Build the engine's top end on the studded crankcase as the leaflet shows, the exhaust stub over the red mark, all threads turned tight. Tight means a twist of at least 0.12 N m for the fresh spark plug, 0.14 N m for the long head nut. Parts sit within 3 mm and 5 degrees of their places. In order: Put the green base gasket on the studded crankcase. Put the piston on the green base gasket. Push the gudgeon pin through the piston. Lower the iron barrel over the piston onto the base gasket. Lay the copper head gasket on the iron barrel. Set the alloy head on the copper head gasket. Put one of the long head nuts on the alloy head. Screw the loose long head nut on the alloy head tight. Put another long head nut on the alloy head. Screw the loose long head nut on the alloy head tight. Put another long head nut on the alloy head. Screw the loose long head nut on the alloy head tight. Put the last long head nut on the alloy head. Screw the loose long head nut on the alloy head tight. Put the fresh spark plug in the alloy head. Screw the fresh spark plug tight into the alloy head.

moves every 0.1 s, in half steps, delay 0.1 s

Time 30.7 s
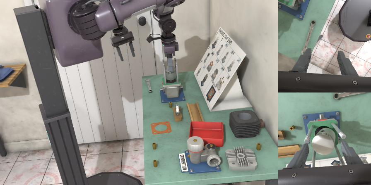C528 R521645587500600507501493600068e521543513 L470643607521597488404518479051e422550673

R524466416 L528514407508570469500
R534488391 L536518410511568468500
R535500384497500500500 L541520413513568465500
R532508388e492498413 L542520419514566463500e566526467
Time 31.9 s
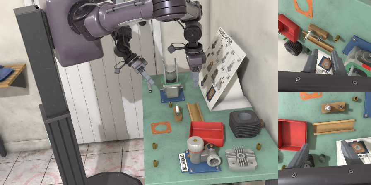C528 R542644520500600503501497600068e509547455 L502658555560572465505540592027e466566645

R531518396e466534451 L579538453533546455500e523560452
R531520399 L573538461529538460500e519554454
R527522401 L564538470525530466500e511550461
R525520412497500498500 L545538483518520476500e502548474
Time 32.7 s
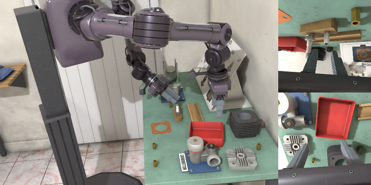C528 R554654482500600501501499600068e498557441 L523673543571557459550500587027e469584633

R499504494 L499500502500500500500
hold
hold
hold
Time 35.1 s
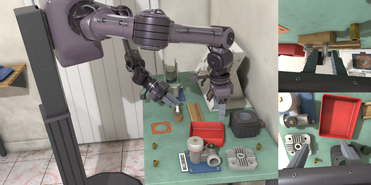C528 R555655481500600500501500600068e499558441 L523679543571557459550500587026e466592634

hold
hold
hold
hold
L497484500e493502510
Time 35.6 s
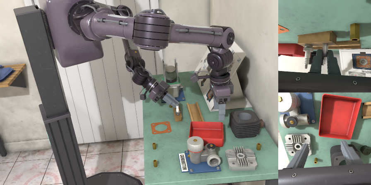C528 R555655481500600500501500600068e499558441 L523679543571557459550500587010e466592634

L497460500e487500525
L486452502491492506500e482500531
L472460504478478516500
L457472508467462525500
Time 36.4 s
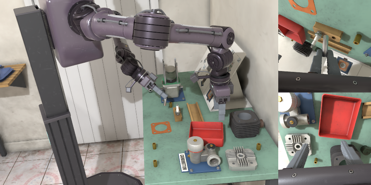C528 R555655481500600500501500600068e499558441 L508667546570564467498548588010e449602647

L449488522450440531500
L452488525452440529500
L453490527452438529500
L458490531453438527500
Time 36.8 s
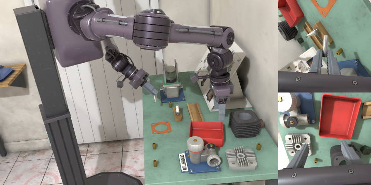C528 R555655481500600500501500600068e499558442 L498665551568569474450569552010e434611650

L461490533452436525500
L465490539454436523500
L469490542454434523500
L474490546455434521500
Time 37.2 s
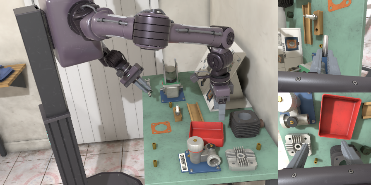C528 R555655481500600500501500600068e499558442 L490663560565574481425565494010e419616651

L479490549456432520500
L487492552455432517500
L496492554457432515500
L503490554457430515500
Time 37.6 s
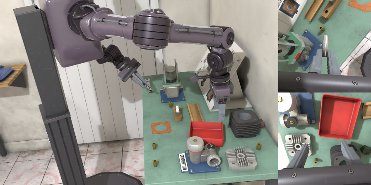C528 R555655481500600500501500600068e499558442 L488661571562577489435543437010e403619650

L510492557458428514500
L519492556460430511500
L527492554461432509500
L532494548468440506500
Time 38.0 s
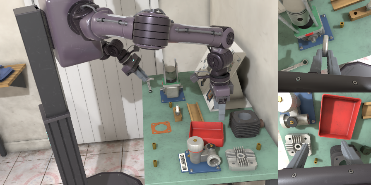C528 R555655481500600500501500600068e499558442 L492659583559581496476512404010e387626636

L533496536476454505500
L534498522486472502500
L531498508493488500500
L523498502
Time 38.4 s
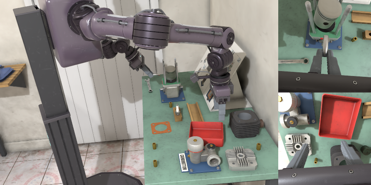C528 R555655481500600500501500600068e499558442 L499659588557582500500500400010e387632624

L510498500
L502498501
hold
hold
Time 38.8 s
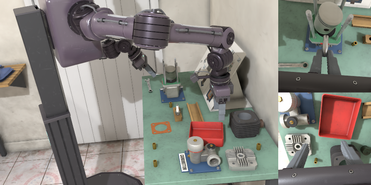C528 R555655481500600500501500600068e499558442 L501659588557582499500499400010e388632622

hold
L500498500
L506498499502500501500
L508498499
L509498501
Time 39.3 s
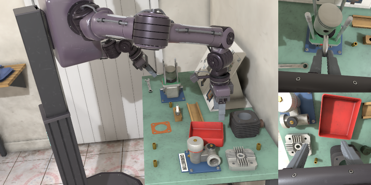C528 R555655481500600500501500600068e499558442 L503659588557582500500500400010e391633623

L507498500
L507498500
L507498500
L507498500
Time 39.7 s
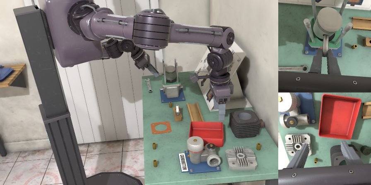C528 R555655481500600500501500600068e499558442 L505659588557582500500500400010e392634621

L507498500
L509498501
L509500501
L507500500
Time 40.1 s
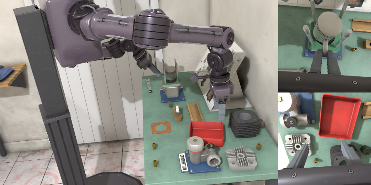C528 R555655481500600500501500600068e499558442 L507659588557582500500500400010e394634619

L507498500
L509498501
L509498501
L507500500
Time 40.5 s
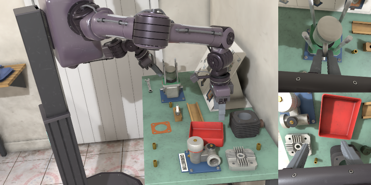C528 R555655481500600500501500600068e499558442 L510659588557582500500500400010e396635618

L507500500
L507500500
L504500501
L502500501
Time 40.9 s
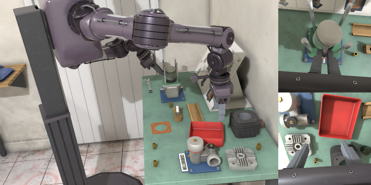C528 R555655481500600500501500600068e499558442 L512659588557582500500500400010e397635617

hold
hold
L497500500500500500510
hold
hold
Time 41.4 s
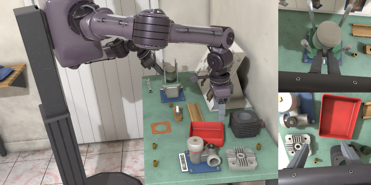C528 R555655481500600500501500600068e499558442 L512659588557582500500500400010e397635617

hold
hold
L494498501
L492498501
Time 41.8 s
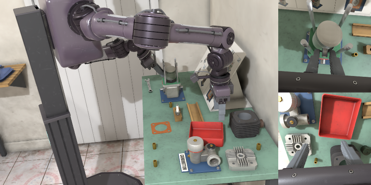C528 R555655481500600500501500600068e499558442 L512659588557582500500500400020e397635617

L487498501
L482498501
L480498500
L482498501
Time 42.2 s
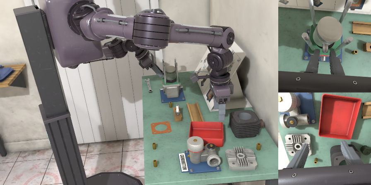C528 R555655481500600500501500600068e499558442 L508659588557582500500500400020e395635619

L484500501
L487500501
hold
hold
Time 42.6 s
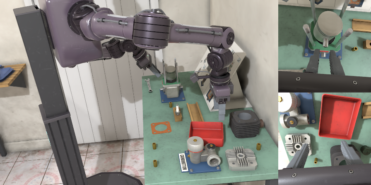C528 R555655481500600500501500600068e499558442 L506659588557582500500500400020e393634620

L497498500500500500480
hold
hold
hold
hold
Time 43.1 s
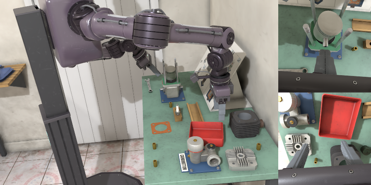C528 R555655481500600500501500600068e499558442 L506659588557582500500500400000e393634620

hold
L499500502
L502500501
L506498499
L510498500
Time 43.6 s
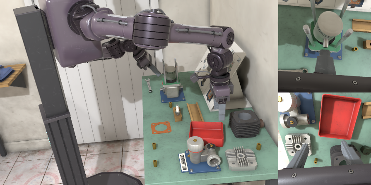C528 R555655481500600500501500600068e499558442 L507659588557582500500500400000e394634619

L512498501
L514498501
L514498501
L514498501
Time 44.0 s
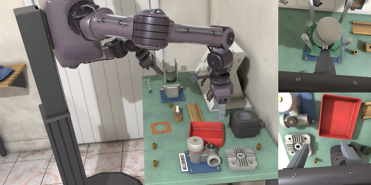C528 R555655481500600500501500600068e499558442 L511659588557582500500500400000e397635617

L509498501
L504500501
L502500501
L502498501
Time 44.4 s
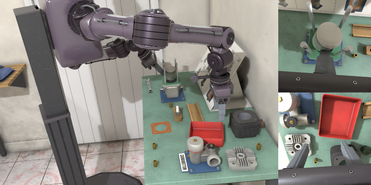C528 R555655481500600500501500600068e499558442 L513659588557582500500500400000e398636616

hold
hold
hold
Le509496519
Le512494531
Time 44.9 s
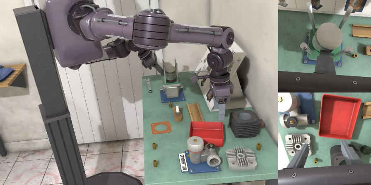C528 R555655481500600500501500600068e499558442 L513659588557582500500500400000e399635617

Le513494527
Le514494522
Le515494523
Le518494523
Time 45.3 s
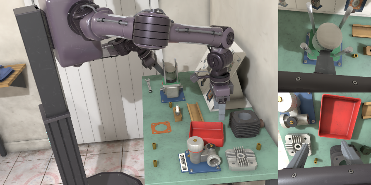C528 R555655481500600500501500600068e499558442 L513659588557582500500500400000e401634623

Le520492524
Le521490523
Le522490524
Le526488526
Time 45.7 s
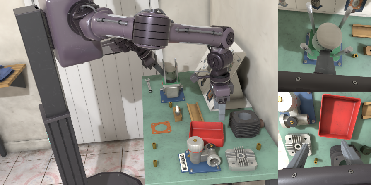C528 R555655481500600500501500600068e499558442 L513659588557582500500500400000e405632629

Le529488528
Le532484531
Le535482530
Le536478531
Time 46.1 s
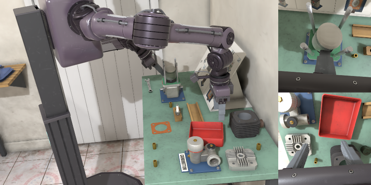C528 R555655481500600500501500600068e499558442 L513659588557582500500500400000e411629635

Le537474534
Le540470537
Le543466539
Le545462537
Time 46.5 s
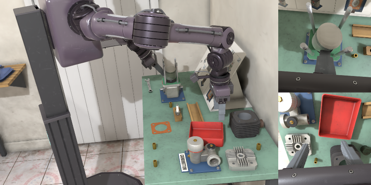C528 R555655481500600500501500600068e499558442 L513659587557582500500500400000e419623643

Le545458537
L499498502e546452536
Le544448535
Le542446533
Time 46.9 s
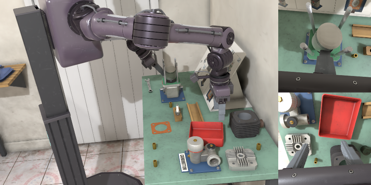C528 R555655481500600500501500600068e499558442 L513659587557582500500500400000e428613651

Le546444529
Le545442523
L496498502e539444518
L479492502e518462516
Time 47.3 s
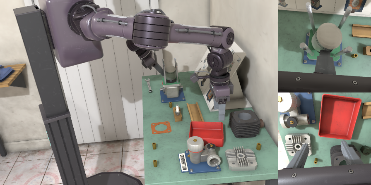C528 R555655481500600500501500600068e499558442 L513659587557582500500500400000e437602657

L457482501500500500500e505476514
L458468499500500510500e530476497
L474454501499500522500e563460482
L487450501500500527500e583420484
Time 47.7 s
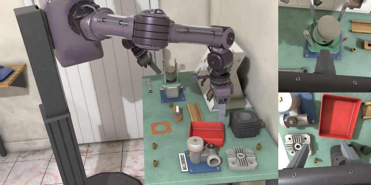C528 R554655481500600500501500600068e499558441 L506654587553585499499500400000e443595657

L492454501502500531500e583386488
L492454504502500531500e564382487
L489452505502498531500e547392487
L488442503500500537500e540388475
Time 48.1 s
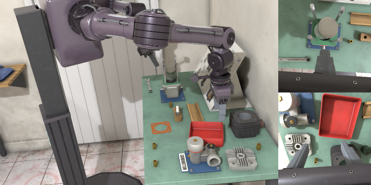C528 R555656481500600500501500600068e499558441 L505644587533595500499500400000e457571655

L489430502500500544500e536382464
L493432500499500539500e524394463
L494444498499500529500e515420466
L494466501500500517500e508458479
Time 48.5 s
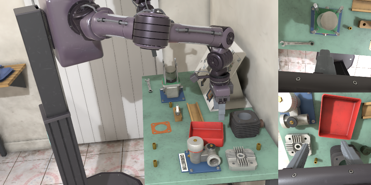C528 R555655481500600500501500600068e499558441 L503630588505600500500500400000e462548648

hold
L496498502
hold
hold
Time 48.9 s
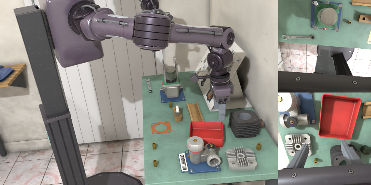C528 R555655481500600500501500600068e499558441 L503627588500600500500500400000e462547647

hold
hold
L496500499
L496500499
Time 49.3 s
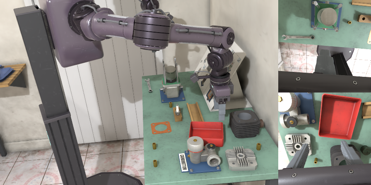C528 R555655481500600500501500600068e499558441 L503628587500600500500500400000e462547647

hold
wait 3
L497500500497504500500
L497500500497508500500
L497502500496510502500
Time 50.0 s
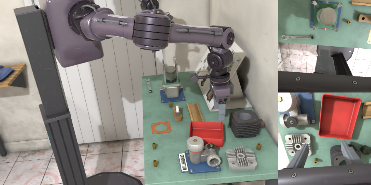C528 R555655481500600500501500600068e499558441 L503628587499600499498499400000e462547647

L497502498495512504500
L497504498495514504500
L500504497493518502500
L500504497492522504500
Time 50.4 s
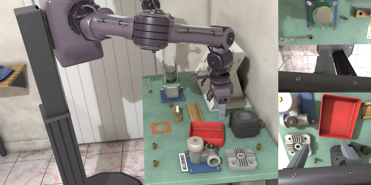C528 R555655481500600500501500600068e499558441 L503629587497600496488495401000e462548648

L497504498489524505500e500500500
L498506496488526503500
L501504496488528503500
L501506496485532504500
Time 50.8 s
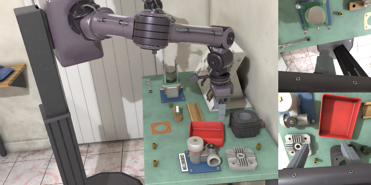C528 R555655481500600500501500600068e499558441 L503630586492599489469487406000e462549649

L501504496482534501500
L502504497481536499500
L504504498481538499500e500500500
L505504496478540496500
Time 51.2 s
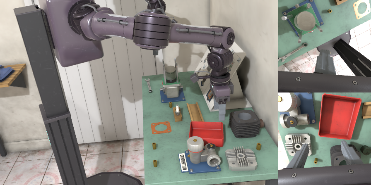C528 R555655481500600500501500600068e499558441 L504631584487597478446474420000e461550650

L508502496475542494500
L507504498474542491500
L508502499474544488500
L510500500471546486500
